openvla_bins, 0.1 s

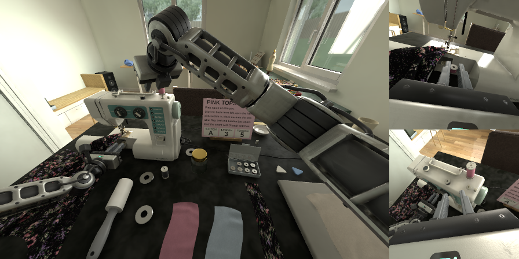R -135 -141 421, -44 18 88, 82 -33 47, 27. L -351 76 600, 7 -46 89, 100 4 -6, 18. Base. Head 6 34. Camera 477, 0 -82 -57

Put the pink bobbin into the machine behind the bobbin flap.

120 127 133 130 127 130 63 128 127 133 128 128 128 28 128 128 128 128 128
